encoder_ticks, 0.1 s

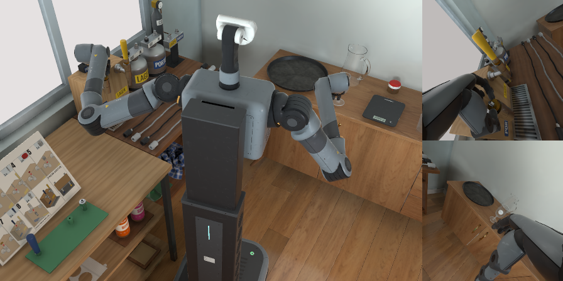R joints -1 37 -1 127 28 -83 22, 509 -326 213, 0 0 -100, 100 0 0, 96, tips 17 -13 122, 29 106 123, 6 107 125, -18 107 121. L joints -46 56 54 111 77 -67 -5, 306 658 275, 0 0 -100, -97 -24 0, 10, tips 17 -27 107, 25 -63 109, 6 -44 66, -13 -40 59. Torso joints 724. Base. Camera -1064 -319 1395, 69 24 -68, 32 -95 -1
2039,2468,2034,3491,2365,1102,2297,96,17,-13,122,29,106,123,6,107,125,-18,107,121,1530,2681,2662,3312,2923,1286,1988,10,17,-27,107,25,-63,109,6,-44,66,-13,-40,59,724,0,0,2048

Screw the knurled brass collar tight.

2039,2467,2034,3490,2364,1103,2297,96,17,-13,122,29,106,124,6,107,125,-18,107,121,1559,2708,2632,3269,2966,1285,1910,0,21,-51,96,23,-42,95,6,-44,63,-13,-41,57,724,0,0,2049
